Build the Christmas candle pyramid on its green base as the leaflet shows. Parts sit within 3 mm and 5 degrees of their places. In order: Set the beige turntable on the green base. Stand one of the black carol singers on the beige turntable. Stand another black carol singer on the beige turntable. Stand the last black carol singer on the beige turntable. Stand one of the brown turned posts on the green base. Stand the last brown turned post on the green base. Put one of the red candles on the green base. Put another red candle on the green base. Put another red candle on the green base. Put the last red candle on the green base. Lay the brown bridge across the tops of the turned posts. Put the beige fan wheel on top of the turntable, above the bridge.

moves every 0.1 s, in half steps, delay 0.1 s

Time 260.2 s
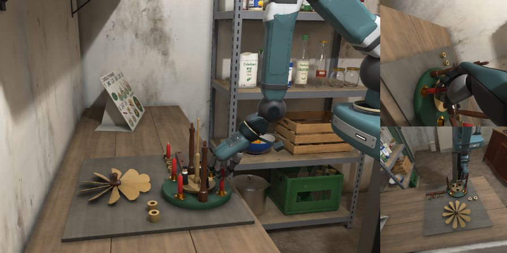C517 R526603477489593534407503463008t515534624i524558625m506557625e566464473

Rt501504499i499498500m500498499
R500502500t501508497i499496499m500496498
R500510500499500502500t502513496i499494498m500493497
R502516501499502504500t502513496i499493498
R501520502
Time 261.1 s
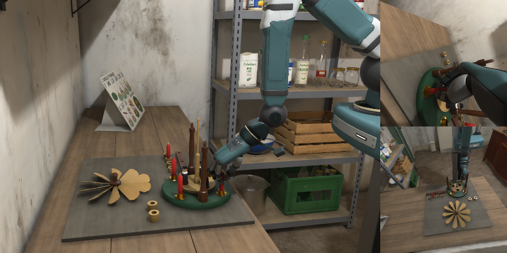C517 R526606477487593533407500464005t515536624i524556625m506556625e563468473

hold
Rt501510497i499496498m500496498
Rt500503499i500499499m500498499
Rt500499500i500501500m500501500
Rt500497500i500503500m500503500
Rt500495500i500505500m500505500
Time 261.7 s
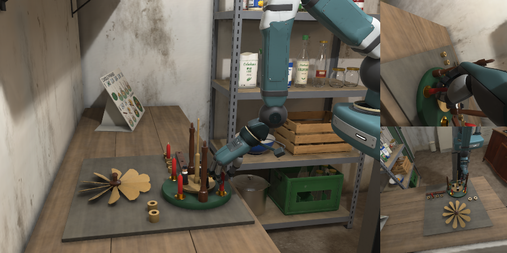C517 R526607477487593533407500464008t515534624i524557625m506557625e562468473

Rt501494500i500508500m500508500
hold
Rt500498501i500504501m500503501
R500498500t500498501i500503501m500502501
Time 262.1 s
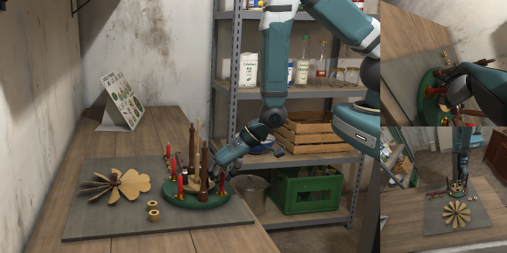C517 R526607477487593533407500464021t515528624i524565625m506565625e562469473

R500480500
R499460502t500497500i500503500m500504500
R501444504500502500500
R501438511498504499500
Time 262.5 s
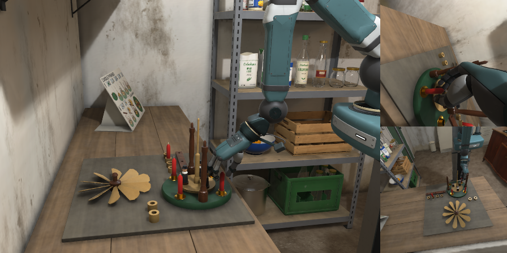C517 R526602478487593533407500464026t515526625i524568626m506567626e566465473

R500440534495516503500
R499446558493526504500
R498458575491534503500
R496466582489536503500
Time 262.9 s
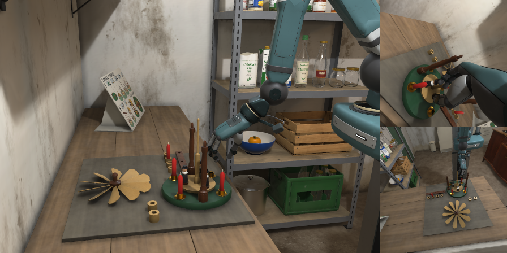C517 R526590485490595531403497476029t515525625i524569626m506569625e578455476

R492474583488538505500
R489480584488538505500
R485482585488538505500
R482486587486536504500
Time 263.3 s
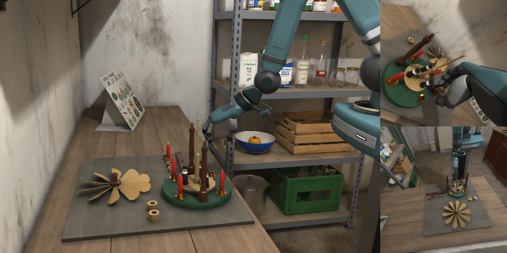C517 R524585501494597524400493503029t515525625i524569626m506569625e584452482

R478488585486536506500
R474492586486536506500
R470496585485536508500
R466500586483534507500
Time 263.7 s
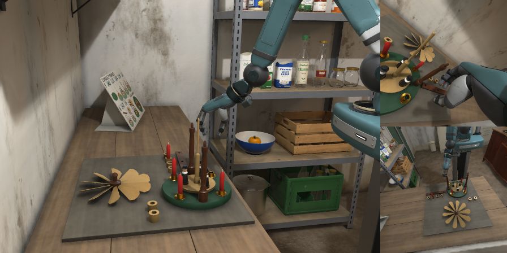C517 R519583518496599514405491530029t515525625i524569626m506569625e584453488

R458504583483534507500
R452510584483534507500
R445516579481532507500
R438522575481532509500
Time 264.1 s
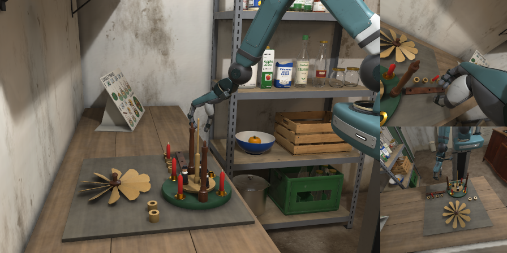C517 R510585534493600503416492553029t515525625i524569626m506569625e580458496

R431532571479532508500
R424542565479530508500
R424550552481526509500
R428556537485522508500
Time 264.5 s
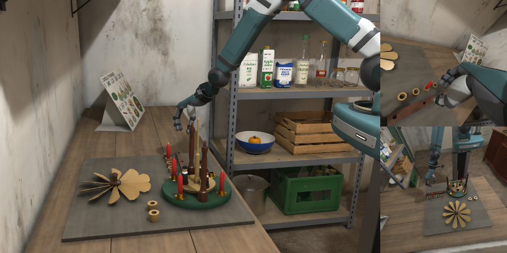C517 R494592548487599489430498571029t515525625i524569626m506569625e571470504

R446552521489516507500
R466546510494510507500
R483532501498504506500
R492522498501502504500
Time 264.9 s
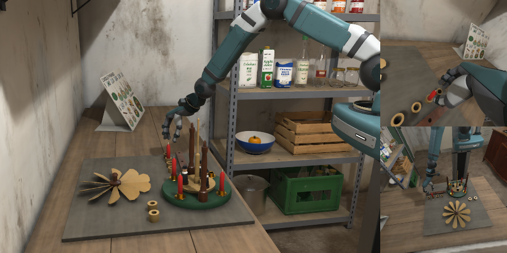C517 R484602552482597483437501578029t515525625i524569626m506569625e563483509

hold
hold
hold
R499518498500500500500t500502500i500499500m500499500
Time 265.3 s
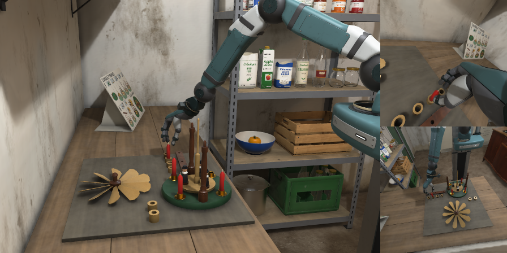C517 R484604551480597484438500578029t515525625i524569626m506569625e562486509

R495536496t500504499i500498499m500498499
R495540496t500503500i500497500m500497500
R496528499t500503500m500499500
R501514498t500502500
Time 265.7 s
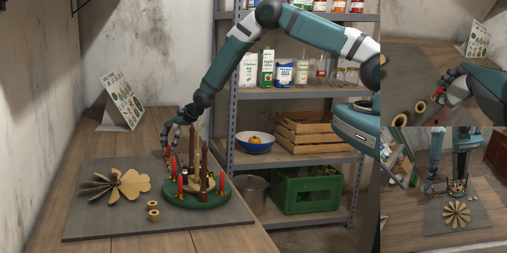C517 R483610551480597483437500578024t515528624i524567625m506567625e560490510

R501506498t500499500
Rt500499500m500499500
Rt500504500i500494500m500495500
hold
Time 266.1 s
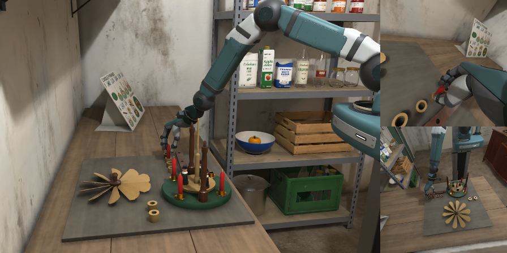C517 R483611551480597484437500578023t515528624i524566626m506567625e559491510

Ri500494500m500495500
Rt500504500i500494500m500495500
R500500500500500500500t500504500i500494500m500495500
Rt500504500i500493500m500495500
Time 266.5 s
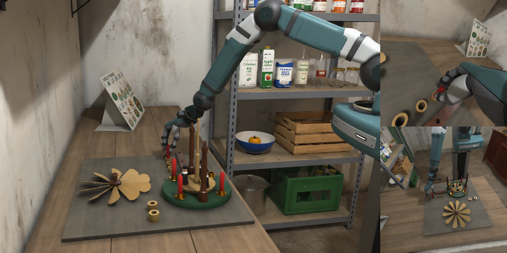C517 R483611551480597484437500578010t515534624i524558626m506560625e559491510

Rt500499500m500495500
Rt500503499i499497499m500499499
R500500500
Ri499500499
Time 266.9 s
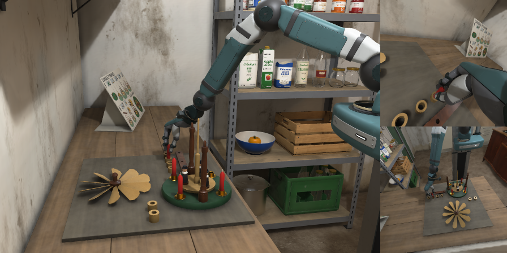C517 R483611551480597484437500578008t515533625i524554626m506557625e559491510

hold
hold
R500482500
R502464499
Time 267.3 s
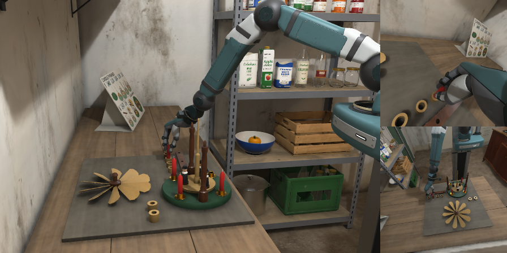C517 R483611551480597483437500578008t515534624i524555626m506559625e559491510

R517456486502498501500
R535464469502496501500
R555476448502494499500
R571486432502492499500
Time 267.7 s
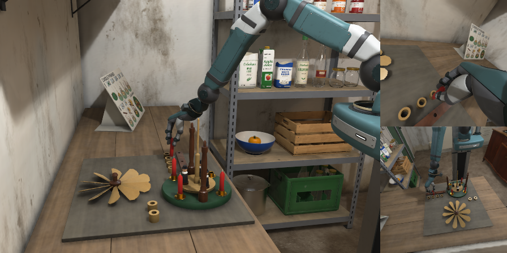C517 R488603547480597484436499577008t515534624i524555626m506559625e563483508

R576490421502492499500
R575492418501490498500
R574492416501490496500
R572492415501488496500
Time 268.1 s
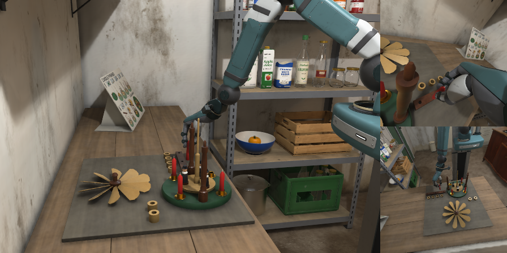C517 R503601531482597485431498573008t515534624i524555626m506559625e567473502

R565492417501488496500
R557494421501488496500
R542496436499490496500
R530498450499492498500
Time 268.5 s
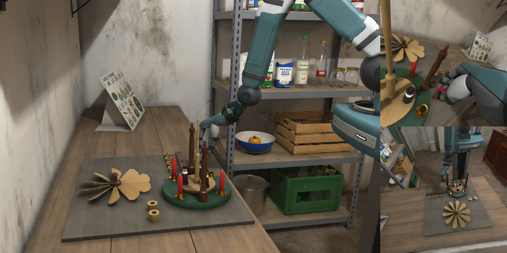C517 R517600515485598485425499567008t515534624i524555626m506559625e571465496

R518502468
R510506480498496499500
hold
hold
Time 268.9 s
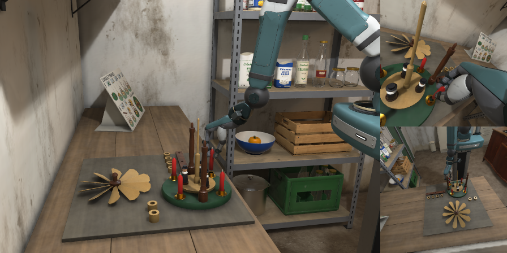C517 R521600509486598484423500564008t515534624i524555626m506559625e572464493

hold
R500500500500500500500
hold
R498502499499500498500
R498502501497502497500
R498504501497502497500
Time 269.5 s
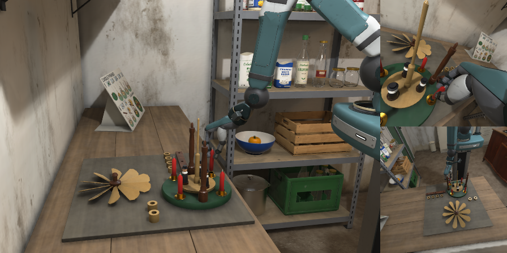C517 R520600509487598483423501564008t515534624i524555626m506559625e571464493

R499504502
R500506500499500498500
R500510500
R500514500
